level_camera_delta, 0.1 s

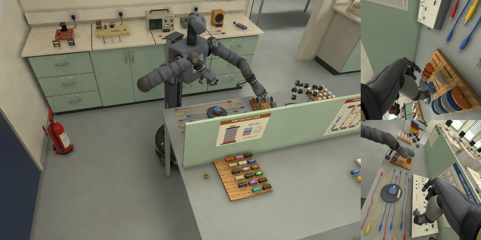R 204 889 1238, 1 99 11, 99 0 -13, 40, tips 15 9 116, 15 85 117, 7 43 74, -10 40 66, -22 39 60. L 651 1124 1405, 64 76 11, -16 -1 99, 38, tips 15 -10 124, 15 -83 125, 6 -43 74, -10 -40 66, -21 -39 59. Base. Camera 1238, 2 70 71, 100 -3 0

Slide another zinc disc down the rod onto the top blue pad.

R500500500500500500501t500500500i500501501m500500500r500500500l500500500 L506532501500504493501t500500500i500500500m500500499r500500500l500500500
